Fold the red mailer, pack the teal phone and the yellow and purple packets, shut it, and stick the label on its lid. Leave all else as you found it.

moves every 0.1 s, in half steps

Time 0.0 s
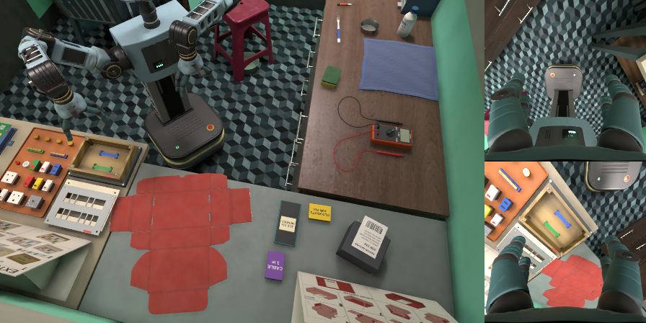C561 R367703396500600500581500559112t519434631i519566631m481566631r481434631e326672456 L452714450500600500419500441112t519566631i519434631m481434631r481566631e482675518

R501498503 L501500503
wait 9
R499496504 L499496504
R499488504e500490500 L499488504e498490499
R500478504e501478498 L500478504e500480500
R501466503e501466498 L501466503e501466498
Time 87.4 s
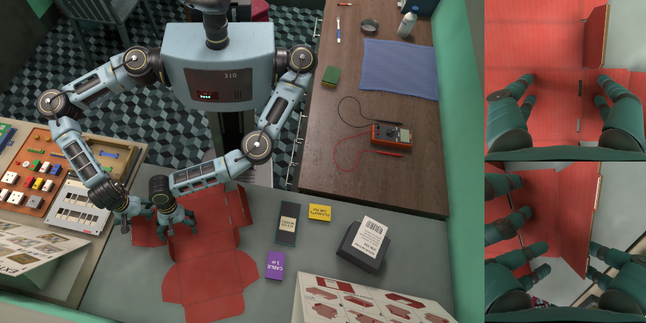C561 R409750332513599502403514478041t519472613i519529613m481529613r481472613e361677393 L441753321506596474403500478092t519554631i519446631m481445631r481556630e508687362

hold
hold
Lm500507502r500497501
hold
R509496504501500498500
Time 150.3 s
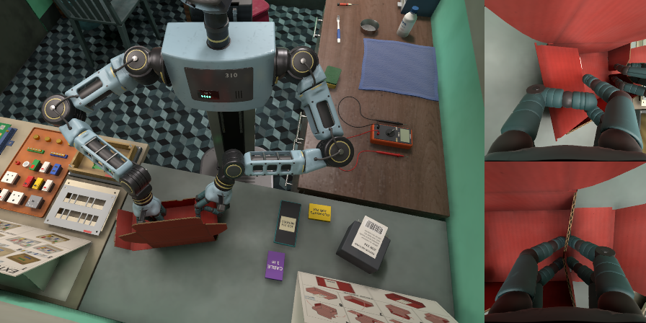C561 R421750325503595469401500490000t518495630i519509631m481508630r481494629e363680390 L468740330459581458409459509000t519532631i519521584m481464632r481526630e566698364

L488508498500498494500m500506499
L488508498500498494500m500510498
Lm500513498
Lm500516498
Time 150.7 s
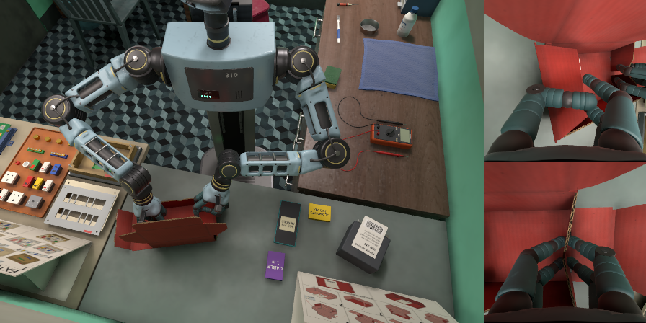C561 R421750325503595469401500490000t518495630i519509631m481508630r481494629e363680390 L467741330463583458408463508000t519532631i519521584m481464631r481525630e563698363

Lm500518498
Lm500516498
Lm500515498
Rm500491496r500505497 Lm500513499
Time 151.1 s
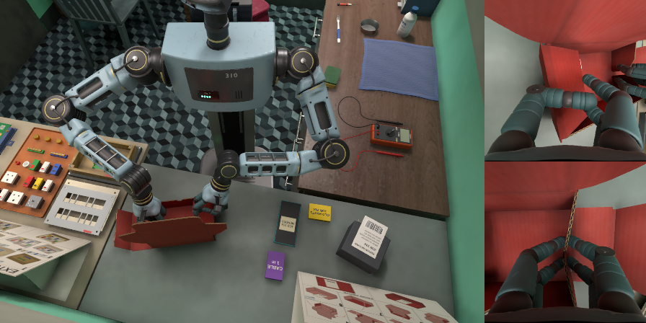C561 R421750325503595469401500490000t518495630i519509631m481508630r481494629e363680390 L467741330463583458407463508000t519532631i519521584m481469631r481525631e562699363

Rm500487493r500508496 Lm500512499
Rm500484492r500510494 L495504502501496496500m500510500
Rm500484492r500514493 L496508505502488484500m500508500
Rm500484492r500515492 L496514505502482471500m500506500
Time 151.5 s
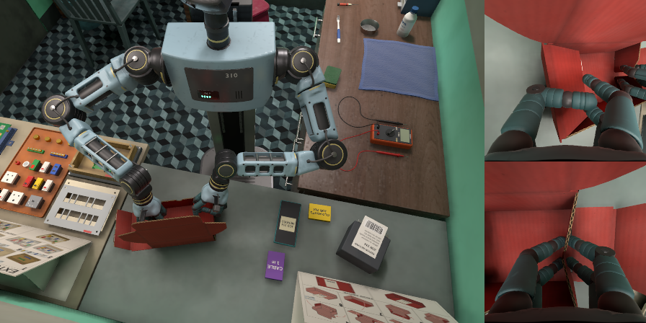C561 R421750325503595469401500490000t518495630i519509631m481508630r481493629e363680390 L467742330469585458405468505000t519532631i519521584m481470632r481524631e560698362

L493520502503480463500m500504499
R496506500 L500520500504480461500m500501499
R491502501 L513518500505482463500m500498498
R489498500 L525514501504484467500m500495498
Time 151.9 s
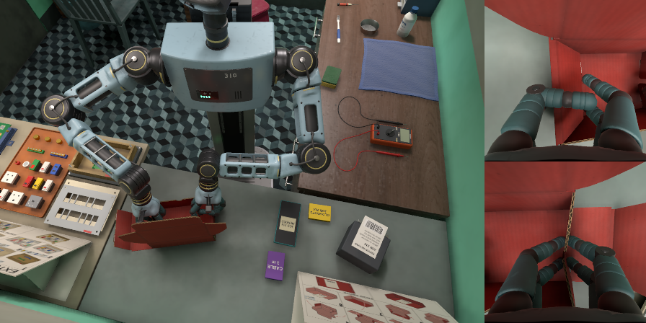C561 R420750325503595469401500490000t518495630i519509631m481507630r481494629e363680391 L467745330492590458401489494000t519532631i519521584m481470630r481525631e549698359

R487496500 L532512501503486469500m500495500
R489494500 L530508500503488475500m500498501e476484491
L521506501502492484500
L510502502
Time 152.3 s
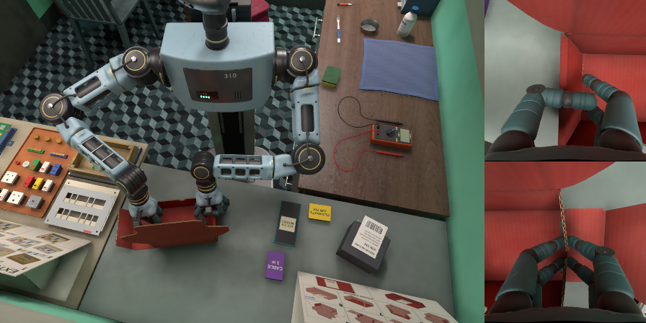C561 R419749324504595469401500490000t518495630i519509631m481507630r481493629e362679392 L472747330507591459401502487000t519532631i519521584m481467631r481526631e545696357

hold
hold
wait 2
Lt500487500m500511501r500501501
Lm500516498
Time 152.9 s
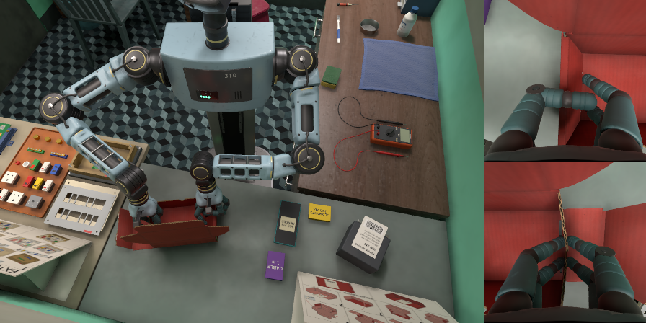C561 R419749324503595469401500490000t518495630i519509631m481507630r481493629e362679392 L472747330507591459401502487000t519529632i519521584m481469631r481527631e544695357

Lm500517496r500490500
Lm500517495r500483495
Lm500516494
Lm500516493r500488496
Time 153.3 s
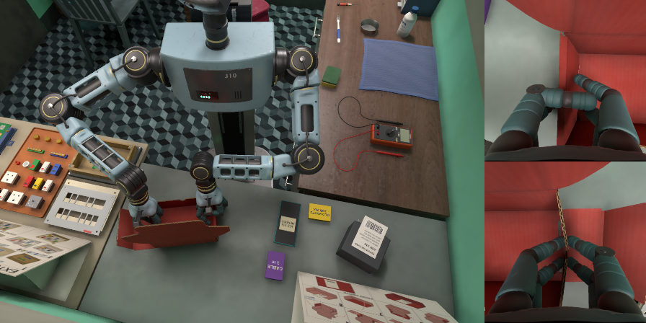C561 R419749324503595469401500490000t518495630i519509631m481507630r481493629e362679392 L472747330508591459401502487000t519520631i519521584m481486628r481521631e544695357

Lm500516493
Lm500516492
hold
Lr500488497
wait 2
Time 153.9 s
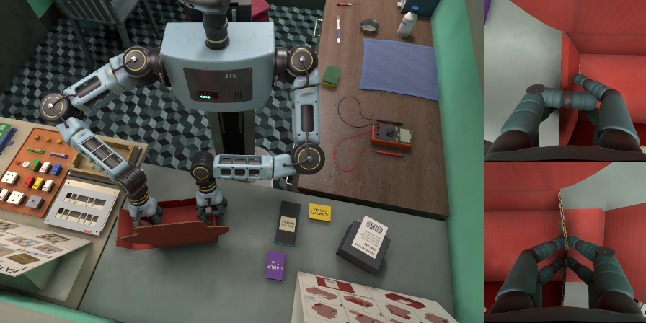C561 R419749324503595469401500490000t518495630i519509631m481507630r481493629e362679392 L472747330507591459401502487000t519520631i519521584m481489627r481522630e544695357

hold
hold
L506500502
hold
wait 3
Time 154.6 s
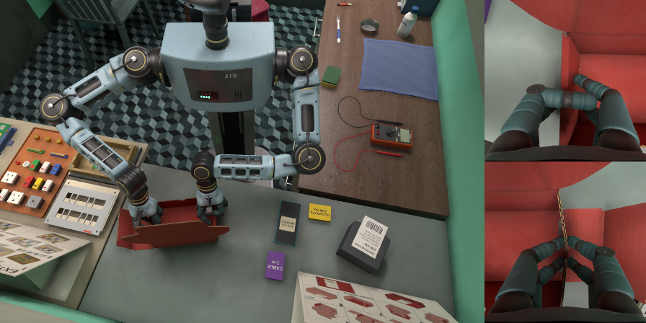C561 R419749324503595469401500490000t518495630i519509631m481507630r481493629e362679392 L472747330507591459401502487000t519520631i519521584m481489627r481522631e545695357

L504506500501498492500e486488492
L505512498502496484500e471476487
L503518497503492475500e451476488
L503524497505488470500e439480492
